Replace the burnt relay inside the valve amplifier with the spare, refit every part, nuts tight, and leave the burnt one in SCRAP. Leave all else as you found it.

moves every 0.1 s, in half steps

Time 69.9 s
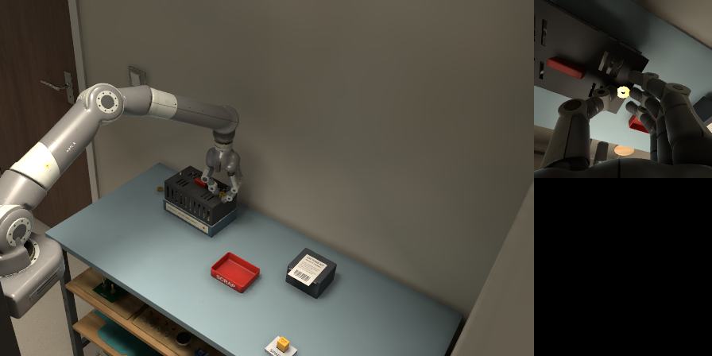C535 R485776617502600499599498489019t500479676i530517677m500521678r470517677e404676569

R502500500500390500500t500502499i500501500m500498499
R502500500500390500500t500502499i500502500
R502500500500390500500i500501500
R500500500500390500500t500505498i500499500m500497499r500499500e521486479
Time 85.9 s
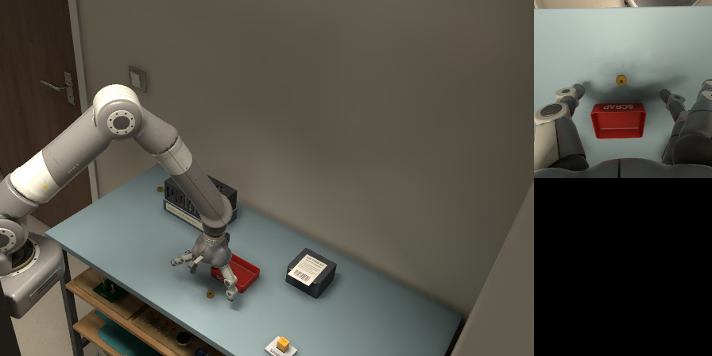C535 R484799537499600501421498561127t500422676i530625657m500572678r470623659e429651519

R494462531500516500500t500506500m500489500e471480522
R491458541500520500500t500506500m500488500e466480528
R490458545500520500500t500507500m500487501
R492460547500522500500t500508499m500488500
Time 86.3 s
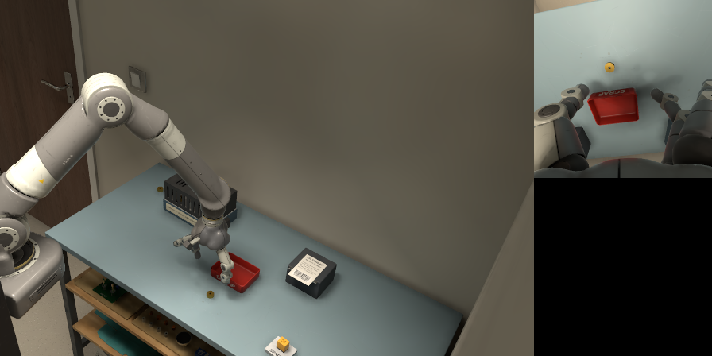C535 R482790546499600501431498572104t500430676i530625657m500558678r470623659e422647524

R491464551500524500500t500509500m500488500
R491468555500524500500t500509500m500488500
R490468557500524500500t500509500m500488500
R490468557500526500500t500510500m500488500
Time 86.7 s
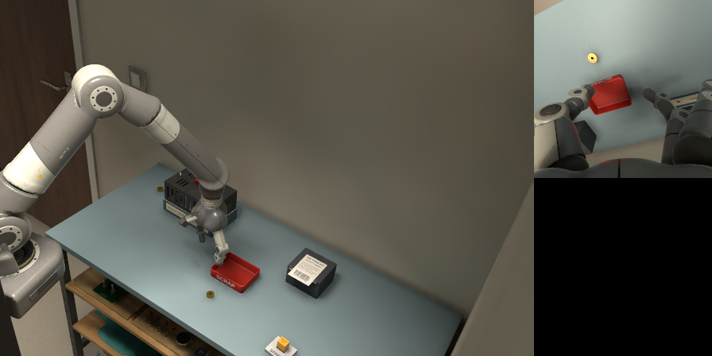C535 R480782558500600502446498584080t500440676i530625657m500543678r470623659e416644529

R488472557500528500500t500510500m500488500
R488474559500528500500t500510500m500488500
R488476561500526500500t500510500m500488500
R488476561500526500500t500511500m500495500
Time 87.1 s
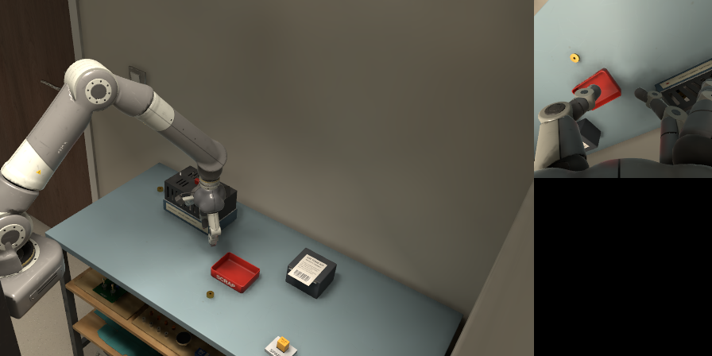C535 R477777571500600502466499594055t500451676i530625657m500529678r470623659e410644535

R488478559500528500500t500512500m500494500
R488478561500528500500t500512500
R488478561502528500500t500512500
R488480561502528500500t500513500
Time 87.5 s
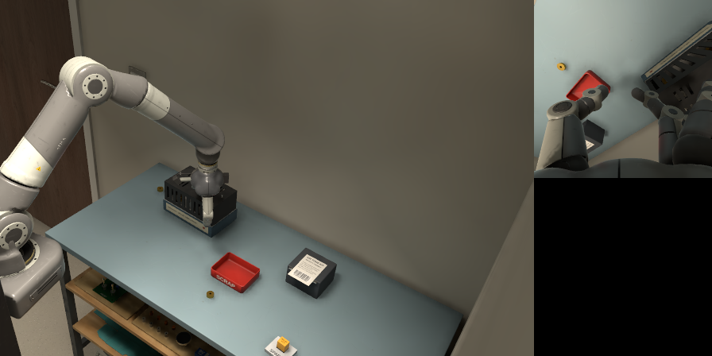C535 R475772585501600502487498599037t500464676i530625657m500525678r470623659e406645541

R490480561500528500500t500502499m500497499
R490482563500528500500t500503499i500496503m500493498r500499501
R488482563502528500500i500499500m500499500r500502498
R488482561502528500500t500505499i500498501m500497499r500501499e479516534
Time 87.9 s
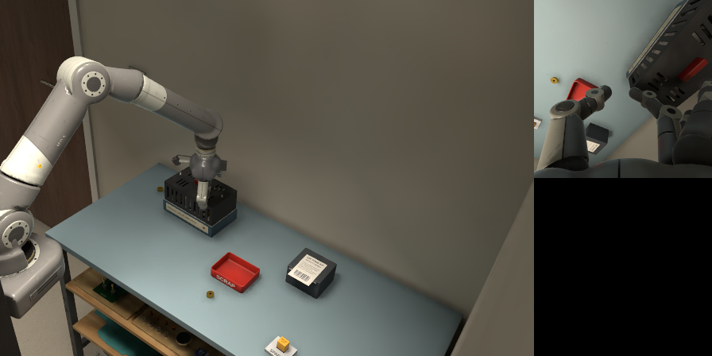C535 R472767599501600502509498600029t500469675i530622659m500521677r470622659e402648548

R488482561500528500500t500506499i500494505m500496499r500497503
R488486563500528500500t500504501i500502498m500503501r500502498
R490486563502528500500t500499501i500503498m500502501
R490486561502528500500t500501501i500505496m500505501
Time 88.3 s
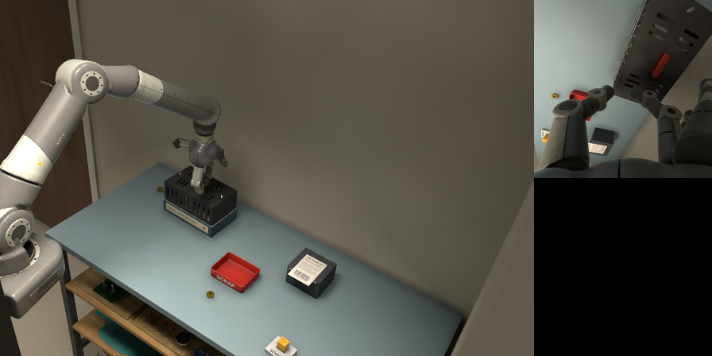C535 R470764612501600502531497595026t500472676i530624658m500522678r470623658e398652555

R488488559502528500500r500502498
R488490559502528500500
R488490559500528498500
R491492549500522498500
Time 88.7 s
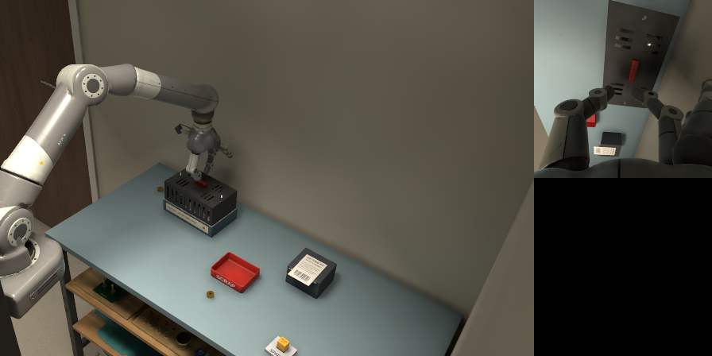C535 R467762625502600502550497586027t500473676i530624657m500524678r470624657e396658562

R491500535502516500500
R497502524502512500500
R497502522502510500500
R496502518500506500500
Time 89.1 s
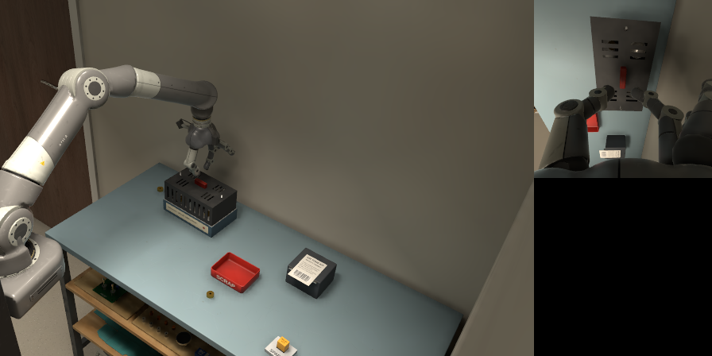C535 R466762631502600503558497581027t500473676i530625657m500524678r470625657e396662565

R497502510500502500500
hold
hold
hold
hold
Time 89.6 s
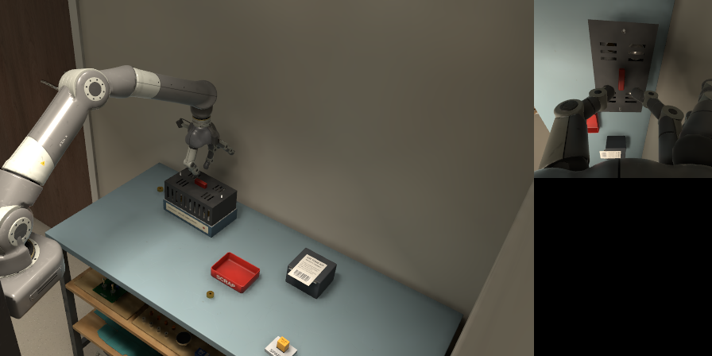C535 R466762632502600503559497581027t500473676i530625657m500524678r470624657e396663566

hold
hold
R500516500
R500536500
R500552500500502500500
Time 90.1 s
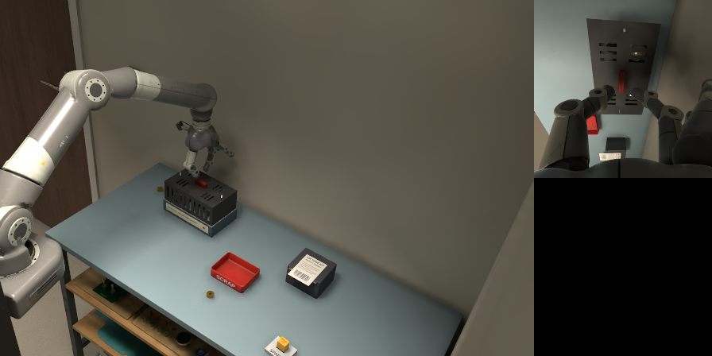C535 R466766632502600503558497581027t500473676i530625657m500524678r470625657e396664566

R500554500
R500542500
R500526500
R498512500
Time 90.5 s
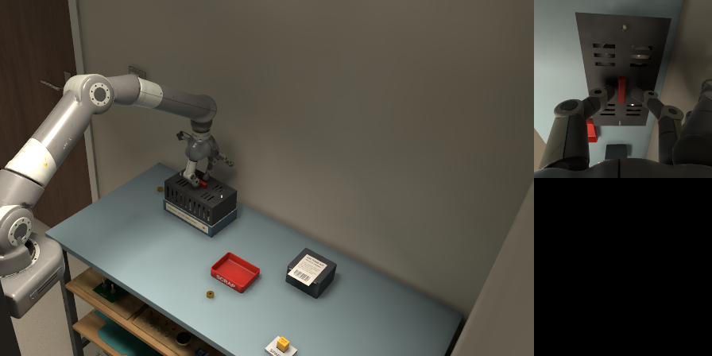C535 R466775632502600502559497581027t500473676i530625657m500524678r470625657e397668568

R500504500
hold
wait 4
Rt500505500m500495500
hold
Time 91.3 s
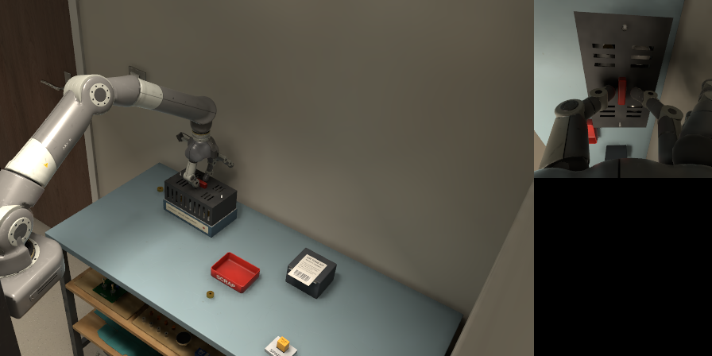C535 R466776632502600503559497581023t500476676i530625657m500522678r470625657e397668568

Rt500505500
Rt500505500m500495500
Rt500505500m500495500
Rt500505500m500495500
